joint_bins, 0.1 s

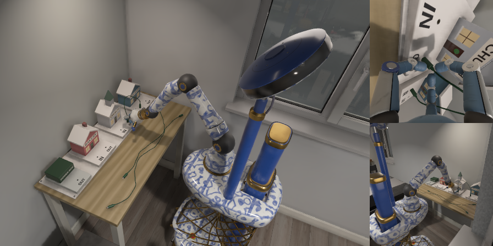R joints 15 45 12 107 14 -21 -19, 695 -62 62, 75 -8 -65, 65 -8 76, 19, tips 0 -19 133, 15 8 132, -15 8 132. Torso joints 515. Base. Camera -133 962 1277, 29 -67 -68, -88 -47 9

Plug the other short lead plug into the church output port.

129 124 129 133 128 127 129 58 128 128 128 127 127 128 128 128 128 128 128 128 128
